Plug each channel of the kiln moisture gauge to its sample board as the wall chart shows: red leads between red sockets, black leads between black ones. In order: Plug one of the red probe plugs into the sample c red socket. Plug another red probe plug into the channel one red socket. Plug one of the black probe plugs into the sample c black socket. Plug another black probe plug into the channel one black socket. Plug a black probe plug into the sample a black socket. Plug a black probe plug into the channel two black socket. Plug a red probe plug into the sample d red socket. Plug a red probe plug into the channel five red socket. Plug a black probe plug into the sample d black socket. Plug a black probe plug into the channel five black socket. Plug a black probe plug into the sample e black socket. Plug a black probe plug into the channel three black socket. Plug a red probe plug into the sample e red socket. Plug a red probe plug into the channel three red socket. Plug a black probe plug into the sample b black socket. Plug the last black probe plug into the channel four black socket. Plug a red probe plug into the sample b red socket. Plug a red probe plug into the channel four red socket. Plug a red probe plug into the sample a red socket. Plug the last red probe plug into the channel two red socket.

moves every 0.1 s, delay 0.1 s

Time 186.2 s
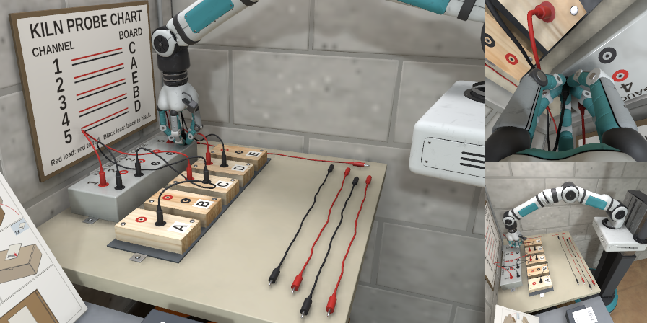C522 R459596534506599510411501546011t500485645i515496643m507511645r493509644l488495644e535491480

R502464500499500502500i510496504m506508502l491498502
R502451500498500502500r496506503l494499502
R502441501497500502500i501499501
R502437501496500502500i499500501l498500501
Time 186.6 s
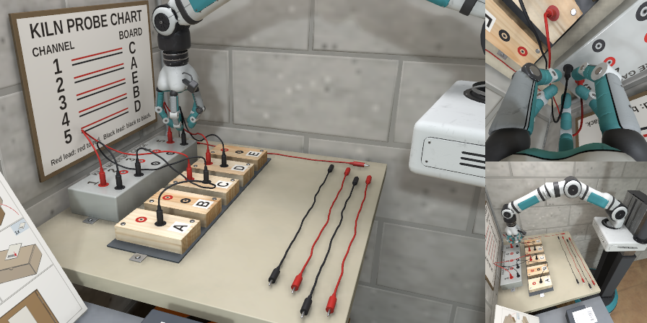C522 R459579534503600507411499546033t500475646i526492646m514520646r486520646l478493646e539479478

R503437501496500502500i498500500
R507443500497499502500i498501500
R516452499497498502500
R532468497498496501500
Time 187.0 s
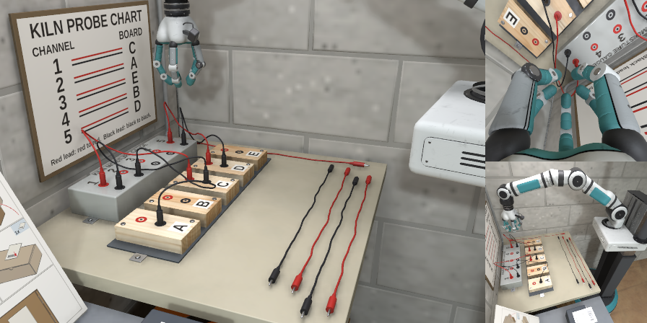C522 R460555534500600503411498546034t500475646i525492646m514520646r485520647l477493647e544472477

R547484497499494500500
R557497495499492500500
R561506495499492500500
R560514495499492499500
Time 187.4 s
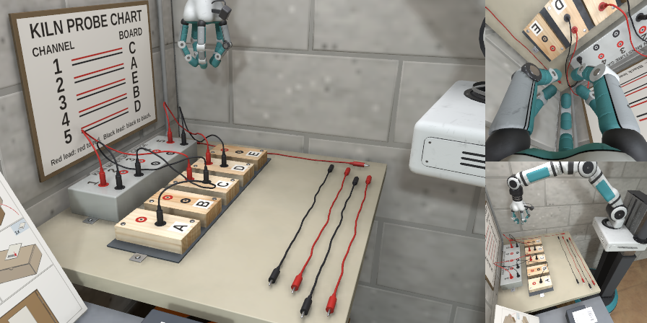C522 R481548532498600501407498536034t500475646i524492646m514520646r485520647l477493647e562451472

R558521495499492499500
R554530495500493499500
R551537495500493499500
R548541496500493499500
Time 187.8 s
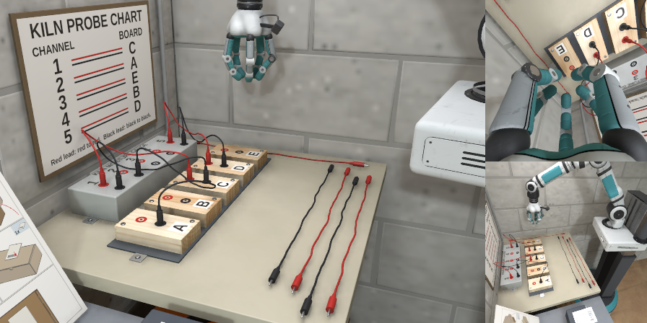C522 R503557530498600500404498527034t500475646i524492646m514520646r485520647l477493647e570445469

R547542496500494499500
R548542496500494499500
R549540495500494499500
R549540495500494500500
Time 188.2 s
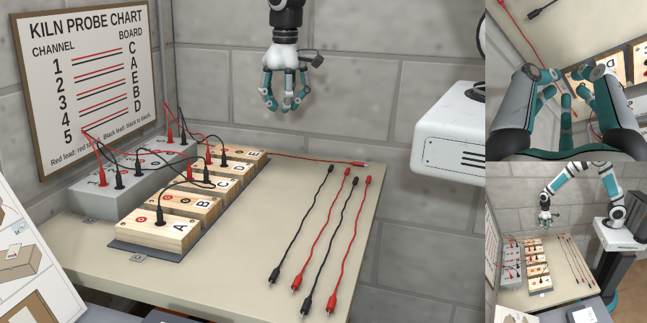C522 R527578528499600500401499516034t500475646i524492646m514520646r485520647l477493647e576445473

R547539495500494500500
R541536496500494499500
R533533497500495499500
R521524498
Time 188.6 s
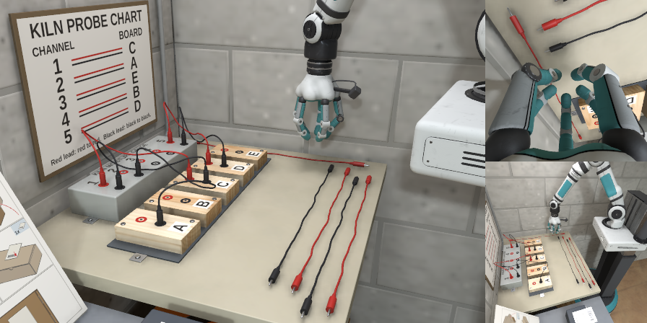C522 R544593526500600499400500508034t500475646i524492646m514520646r485520647l477493647e577447478

R510514498
R504506499
hold
hold
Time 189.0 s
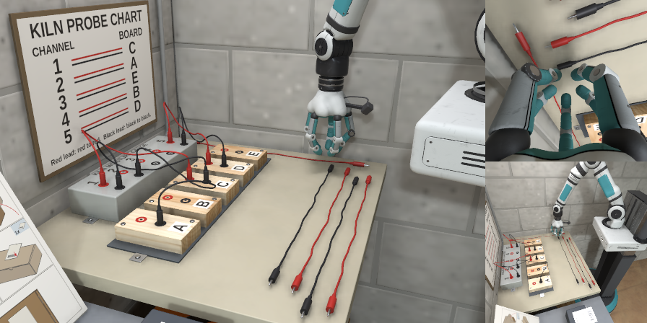C522 R549601526500600499400500505034t500475646i524492646m514520646r485520647l477493647e577450483

hold
R500499499
hold
R500499499
R500499499
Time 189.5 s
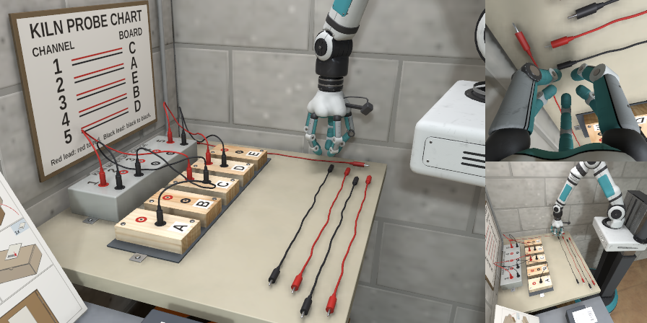C522 R549600526500600500400500506034t500475646i524492646m514520646r485520647l477493647e577450483

hold
hold
R503504498
R505510496
R506514495
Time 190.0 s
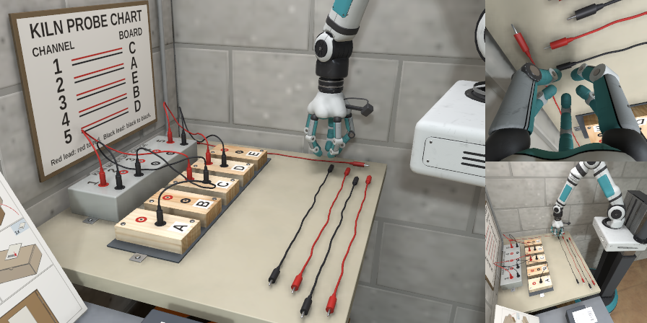C522 R550603525500600499400500506034t500475646i524492646m514520646r485520647l477493647e576451484

R507516495
R506515495
R505513497
R503510498
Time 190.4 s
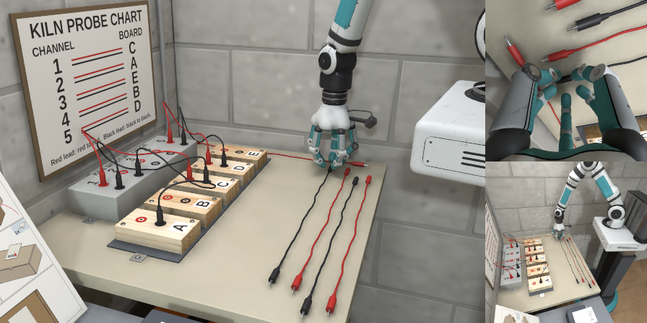C522 R552609523500600499400500506034t500475646i524492646m514520646r485520647l477493647e575454487

R501508499
R501507499
R501508498l499500501
Rl498500502
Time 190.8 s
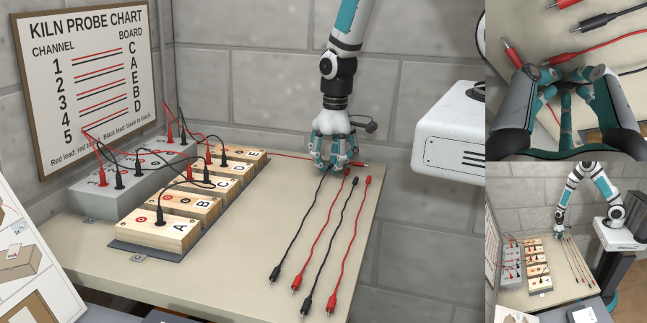C522 R552611524500600501400500506034t500475646i524492646m514520646r485520647l479492644e574455488

R500507496499500500500t500501501i499500501m500499501r501498500l495499503
R501507496501500499500t500504501i496501501m498497501r503495500l495499503
R501507495502500498500t500508500i492502500m495494500r505493500
R501507496503500498500t500508500i490503500m494491500r504495500l494499504
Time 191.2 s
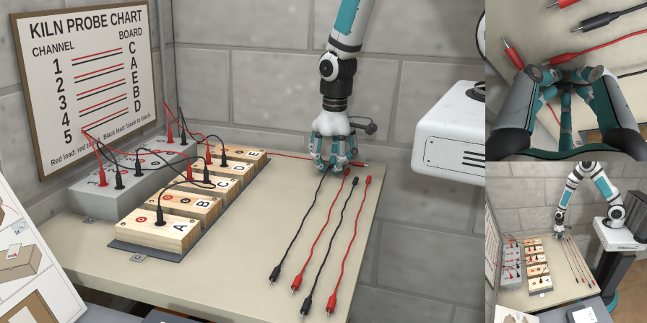C522 R552611524502600504400501506026t500479647i521493647m513518647r488516647l477492644e573455488

R501507497504500499500t500506500i494502500m497495500r504495500l494499503
R501508497504500499500t500505500i499500500m497496500r503496500
R501508499504500498500t500503498i496502497m498496497r503496497l501500500
R501508500t500506495i490504494m495491494r507491493l510503496
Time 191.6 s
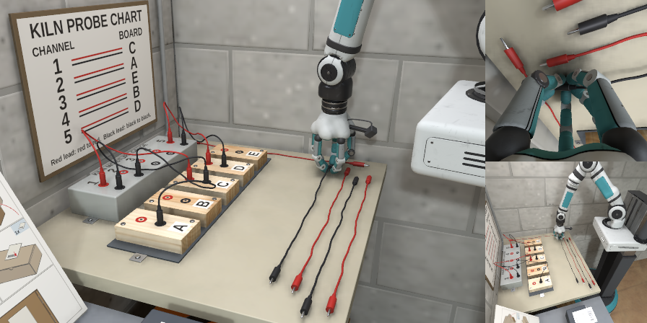C522 R552611523503599510400503506013t500486647i515494646m507513646r491512647l473491645e572455486

Rt500511492i483507489m491486489r510486488l518506492
Rt500513492i481507488m490484488r511485487l521507490
hold
Ri485506490l519506492
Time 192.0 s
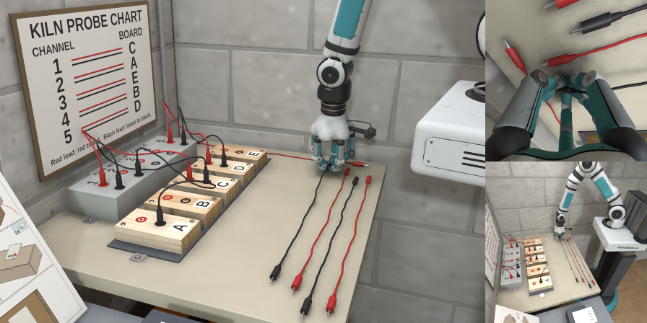C522 R552612524505599512400504506007t500488644i510495644m506509644r494509643l475492644e571455486

Rm491488490r509486490
hold
hold
R501502497497499501500
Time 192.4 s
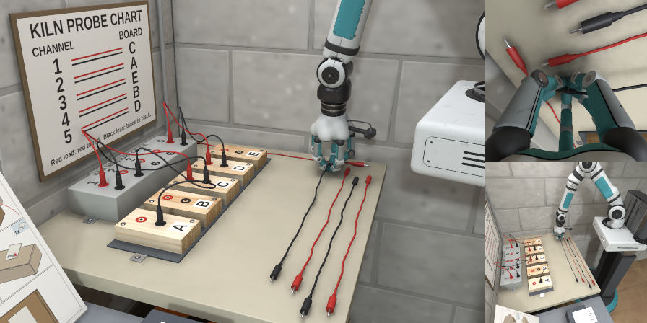C522 R552612524505599513400504506006t500488644i510496643m506509643r494509643l475492644e571455486

R501497497496499502500
R499488496494498502500i486505491m490489491r508486490
R496479496493495502500
R490475497493487502500t500509494i489504492m493491493l509502496
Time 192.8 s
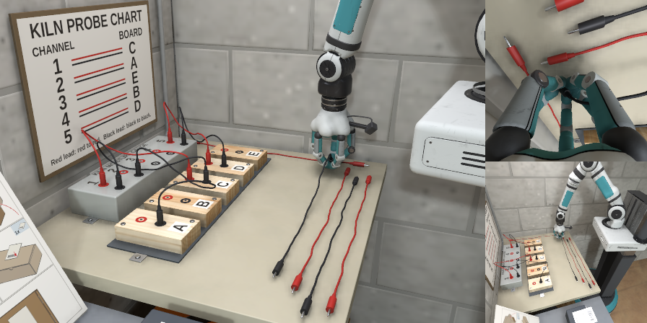C522 R551607522502600506400502502004t500489644i508497643m505506642r494509644l481494642e574452484

R486476499494480502500t500507496i491503494m494493495r505489493l505501498
R482485502496473501500t500509495i489504492m493491493r507487491l508502497
R480495505498468500500t500508495i491504493m494493494r507489492l506502497
R479500506499467500500i492504495m495494495r507490493l505502498
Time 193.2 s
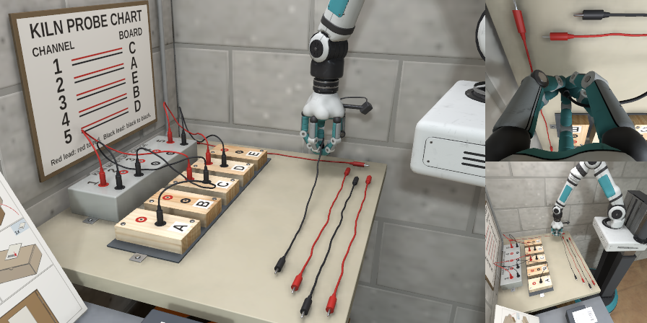C522 R543601523500600500407500464005t500488644i509496643m505506642r494509644l481494643e574450481

R479500506500467501500t500509494i489505493m494492493r508488491l507503496
R480500506500466501500t500511493i487506491m492490492r509486489l509503495
R480500506500466500500i486506490m492489491r510485488l510503494
R479500507500466500500l510503495
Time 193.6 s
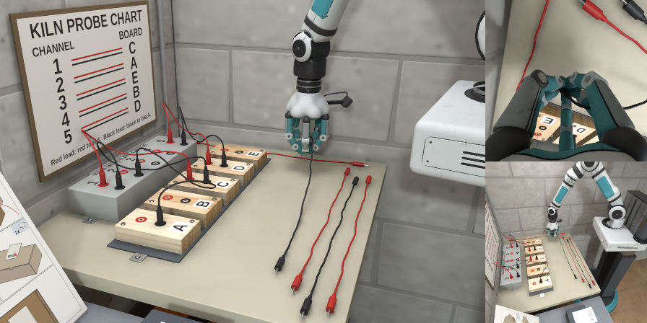C522 R534601526500600500437500423004t500489644i509496643m505506642r494509644l481494643e569453482

R479501506500467501500
R479501506500467501500
R480501506500469500500i486506490l513504493
R481503507501477500500
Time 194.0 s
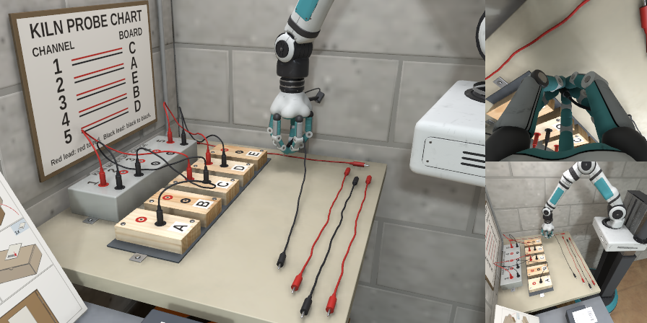C522 R524602529500600499481500402004t500489644i508496643m505506642r494509644l481494643e564457483

R482506507501487501500
R485504505500494501500t500509495i489505492m493492493r508488491l510503495
R489501504t500507497i492504495m495494496r506490494l507502497
R491499504
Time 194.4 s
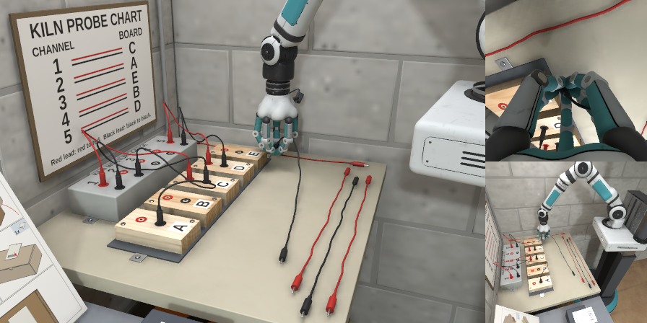C522 R518603531500600500494500400005t500488644i509496643m505506642r494509644l481494643e561461485

R493497503
R493495503t500508496i490504494m494493495r507489493
R493495503
R494496503
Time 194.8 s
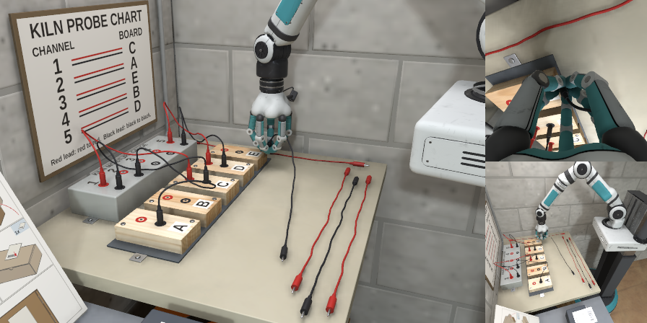C522 R514602533500600500494500400005t500488645i509496644m505507643r494510645l482494643e560462485

R496497502
R499495500t500509495m494492494l507502497
R500490500t500510494i488505492m493490492r509487490l509503495
R500480500t500512493i486506491m492489491r510485489l511504494
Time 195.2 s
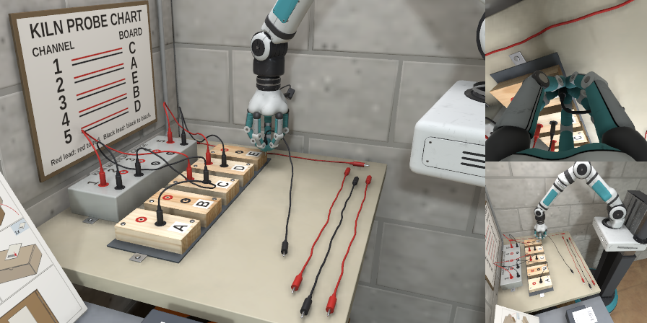C522 R513601533500600500494500400005t500489645i509496644m505507643r494510645l483495643e560462485

R500469500500501500500t500513492i484506489m490487489r511483487l513504492
R499458499500503499500t500511494i487505492m492490492r509486490l509503495
R497449500500504499500t500508495i490504494m494492495r507488492l506502497
R495447501499506499500t500509495i489505493m494491494l507502497
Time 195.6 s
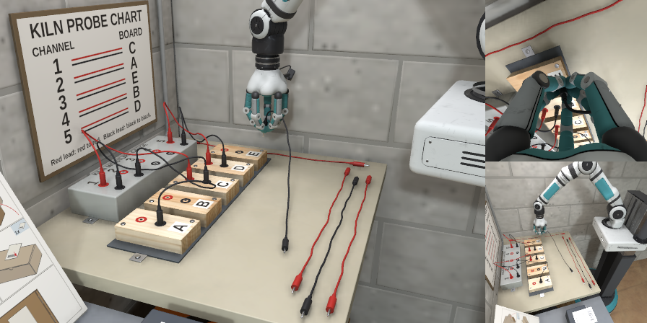C522 R512586533501600500491500400005t500489645i508496644m505507643r494510645l484495642e563456480

R493452501499510499500t500511494i487506491m492489492r509485490l510503495
R486468502498518498500t500513492i485506489m491488489r511483487l512504493
R480484504497526496500t500514491i484507488m490487489l513504492
R476495505496531496500
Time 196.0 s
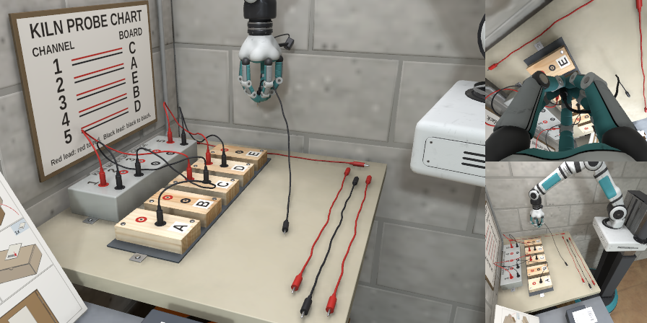C522 R507568534503600498470499405004t500489645i508496644m505506643r494510645l484495643e567450475

R475500504496532497500t500514492
R478506503496529497500
R482514503497525498500
R488528502498517499500
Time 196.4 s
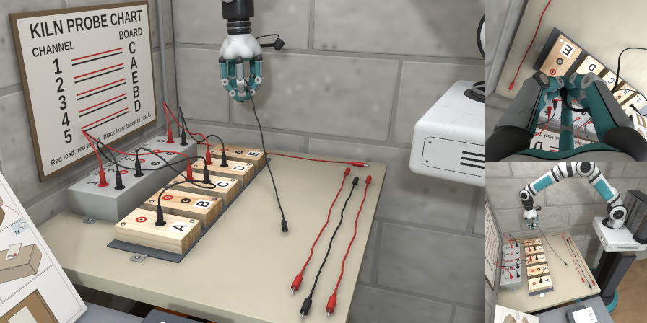C522 R495571536505599489428497431004t500489645i508496644m505506643r494510645l484495642e558461481

R495539501499508500500
R498544500500504501500
R500541500500502501500t500512492i486506490m492489491r510484488l511503494
R501530500t500514491i484506489m491487489r511483487l513504493
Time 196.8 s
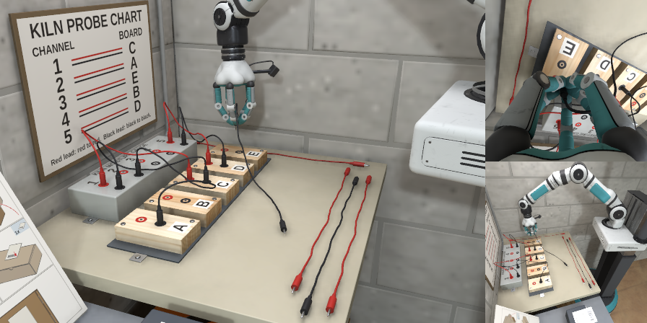C522 R493589536505599488422496438004t500489645i508496644m505506643r494510645l484495642e552470486

R501517500
R501506500t500511493i487506491m492489492r510485489l510503495
Rt500509495i490505494m494492495r508488492l507502497
Rm494492494
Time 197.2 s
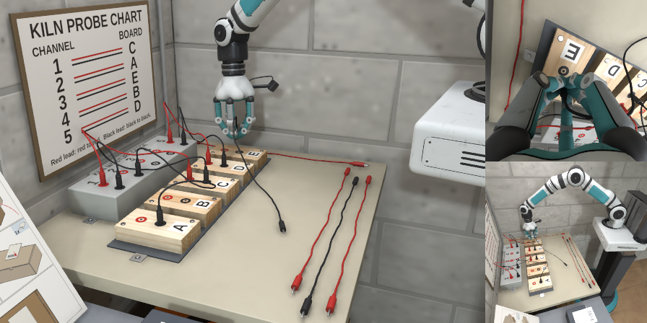C522 R493594536504599488422496438005t500489645i508496644m505507644r494510646l484495643e551472487

Ri489505493r508487491
Rt500510494m493491493
hold
hold
R502499500
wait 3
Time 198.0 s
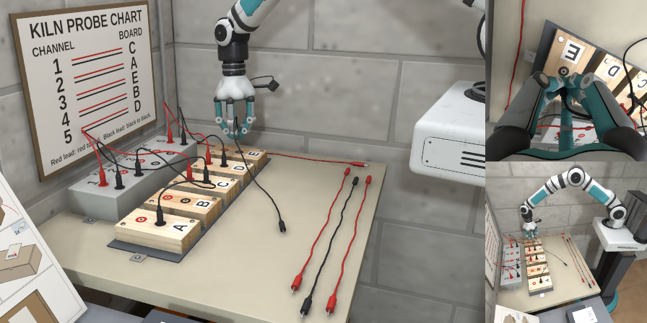C522 R493594536504599488422496438005t500488646i509496644m505507644r494510646l483495643e551472487

R501500499t500515491i482507487m489485488r513481485l515505491
R502502499500501499500t500519488i478508483m487482484r515478481l519506488
R503503499i478509482m487482483r515477480l519506487
R503503498499500499500m487482483r515477480
R503503498t500519487
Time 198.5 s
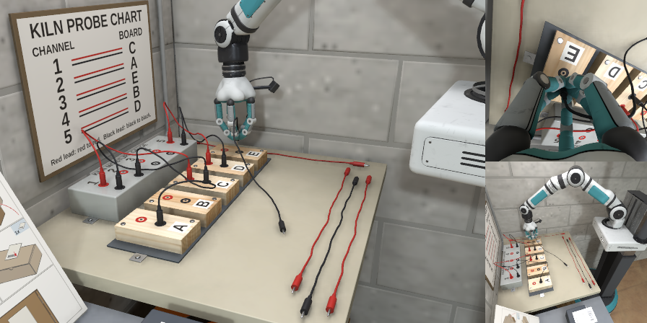C522 R494595536505599488421497438004t500489646i508496644m504506643r494509645l484495643e551473488

R502504498
R502504498499500499500
R503504498
R503504498
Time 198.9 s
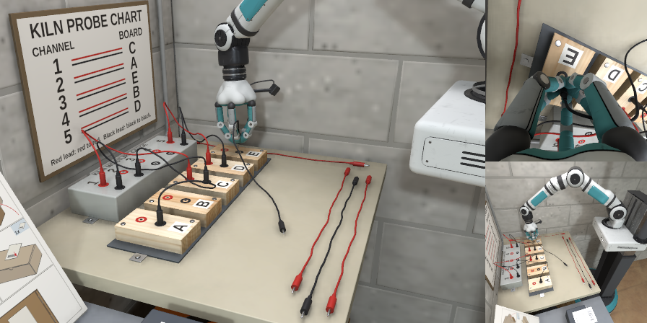C522 R494597535506599486421497438004t500489646i507496644m504506643r494509645l484495643e551474488

R502504499
R501504499
R501504499
R501504500
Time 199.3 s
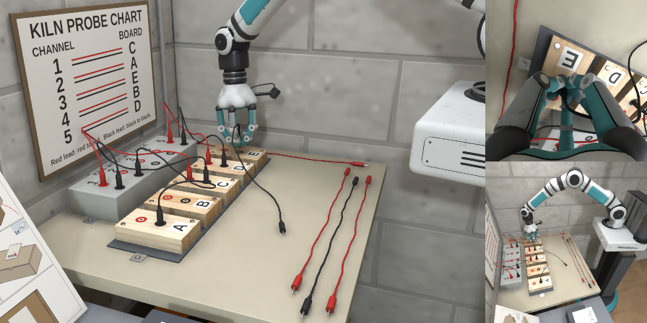C522 R495600535507599486421497438004t500489646i507496644m504506643r494509645l484495643e550475488

R501504500
R501505500t500521485i475509479m485479480r517475476l522507485
R501507500t500524483i472510475m483477476r519472472l525508482
R501507500t500526480i469511471m482474472r521470468l528509478
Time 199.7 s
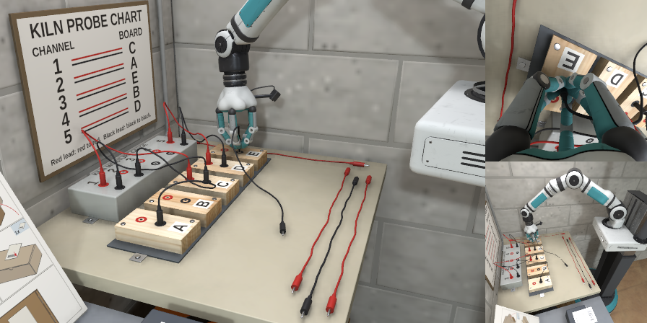C522 R495601535507599486421497438003t500489645i507496644m504506643r495509645l485495642e550477489

R501507499r520470469
R501509499
R501510499i470511472l527508479
R501511499
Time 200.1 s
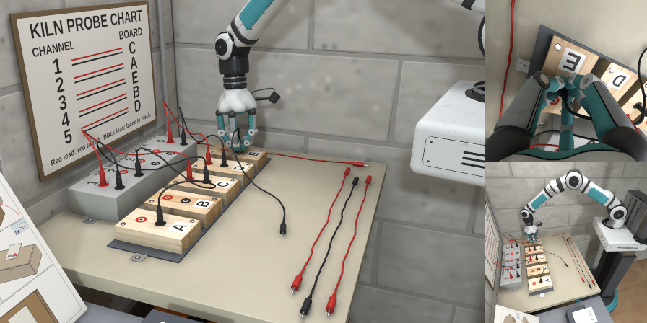C522 R495602535507599486421497438003t500490645i507496644m504506643r495509645l485496642e549477489

R501510499
R501512499
R501513499
R501514499
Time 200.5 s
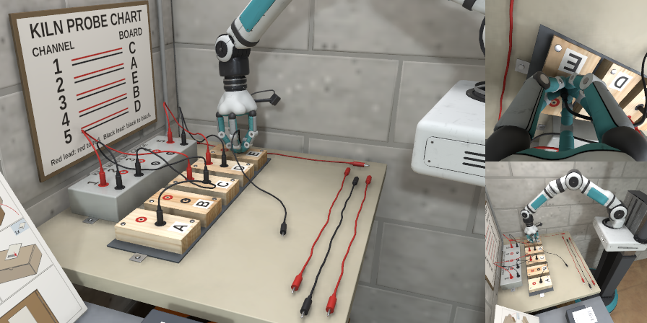C522 R495603535506599487421497438003t500490645i507496644m505505643r496509645l485496641e549478489

R501514499499500499500
hold
hold
R501511499t500525481m482475473r519470470l526508480
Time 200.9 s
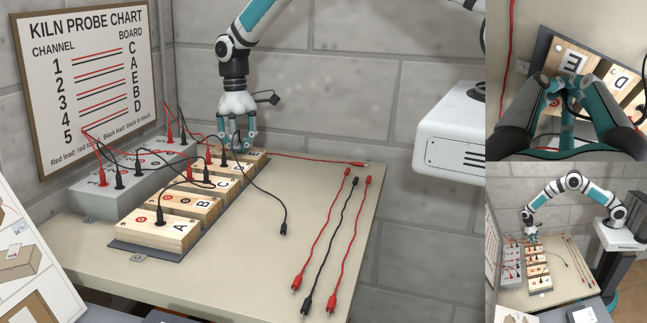C522 R495603535507599487421497438003t500490645i507496644m505505643r496510645l485496641e549478490

R501508499t500516488i479508482m487483483r513478480l519505488
R501505499t500499497i499502496m499500497r501496495l504501499
R501502499t500487501i515497502m509513503r491509501l492497504
Rt500486502i516497503m509514504r489511502l490497505
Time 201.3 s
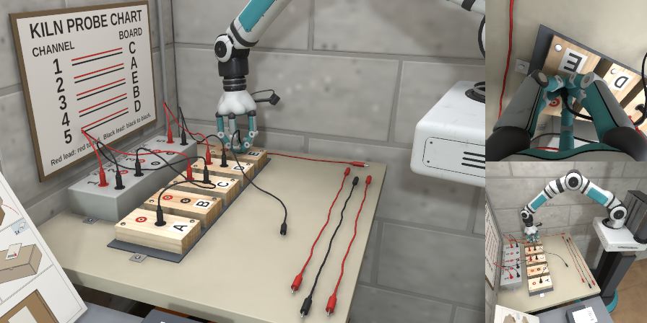C522 R495604535507599486421497438010t500486644i511495643m507509643r493511644l484495642e549478489

R502500498t500486503r492509503l489496505
R503497499t500488503r493508503l489497505
R502492500t500492503i502499501r495506503l490497505
R501479500501500501500t500498501r497504501l491497504
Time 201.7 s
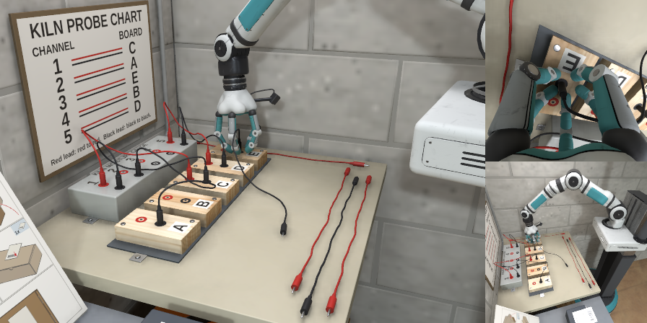C522 R495602535507599486421497438037t500471647i524493646m514519646r484521647l475492647e549477489

R501465499502500502500t500503500r501500500l498499501
R501450499504500502500t500504499l503501499
R501441499505500502500t500503499l504501498
R501437499505500502500
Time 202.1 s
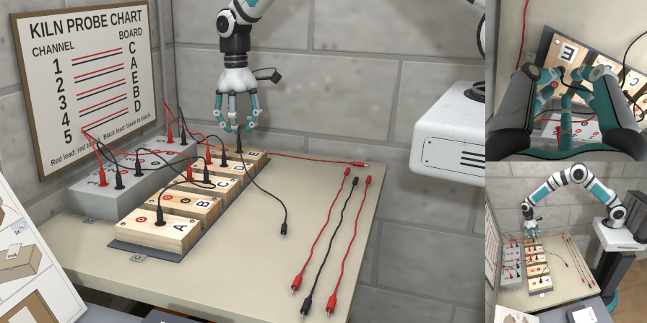C522 R495582535504600492421498438035t500474647i524492647m514520647r485521647l474492648e556463482

R502438498505500502500t500501500r500499500l502500499
R503446493505502502500
R505457484504506502500l501500500
R508476469502512501500
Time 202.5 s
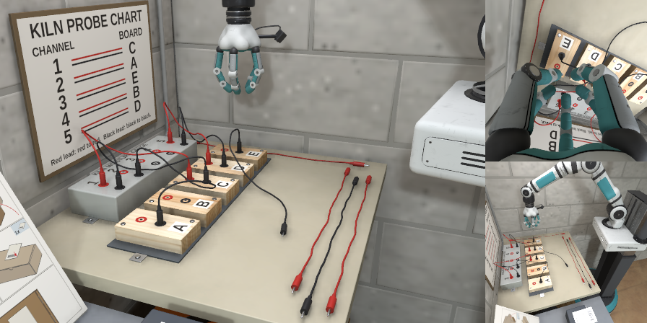C522 R496561533501600499420500440034t500475647i524492647m514520647r485520647l476492647e562453475

R511494456501518500500
R513510447500521500500
R514519444500522500500
R515526445499522500500
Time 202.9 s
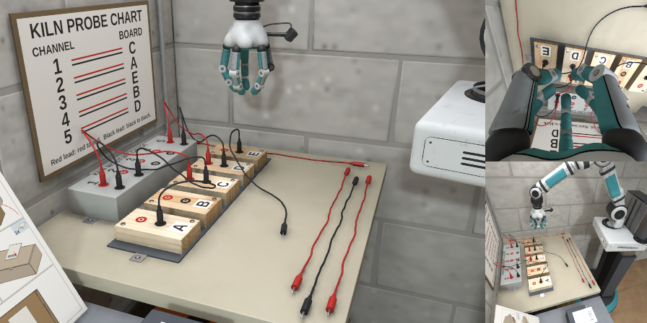C522 R501561509500600501405500468034t500475647i524492647m514520647r485520647l476492647e571442461

R514530448499521500500
R514532449499521500500
R514533448500521500500
R514533447500521500500
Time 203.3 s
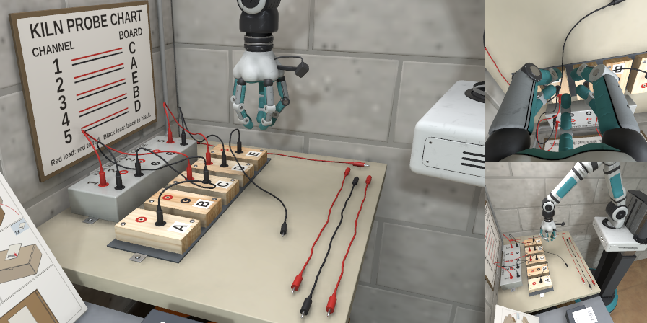C522 R506575486500600501400500500034t500475647i524492647m514520647r485520647l476492647e570440454

R514532448499521500500
R514532449499521501500
R514532450499521501500
R512531457499518500500
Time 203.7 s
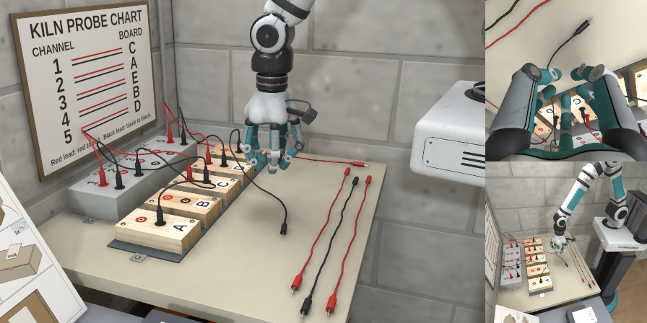C522 R511588466500600500404500528034t500475647i524492647m514520647r485520647l476492647e567441450

R510528466499514500500
R506520480500508501500
R504513491500504501500
R503506497
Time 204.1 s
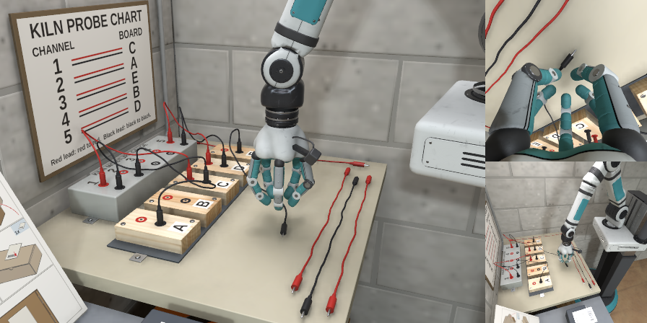C522 R514599453500600501410500544034t500475647i524492647m514520647r485520647l476492647e559445445

R501501500499500500500
hold
hold
R503504498
